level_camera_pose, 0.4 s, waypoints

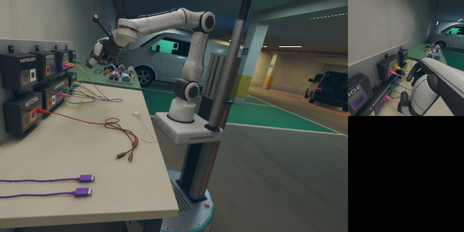R -405 128 922, -55 84 -7, -35 -15 92, 22, tips 23 36 154, 24 97 156, 9 62 105, -14 57 94, -30 56 85. Base. Camera 1210, 6 31 95, 98 -18 0
R399532480445584493465485592022t500500500i500500500m500500500r500500500l500500500 B500500500

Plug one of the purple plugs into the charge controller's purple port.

R418540445454586478434484573022i499500500m500501500
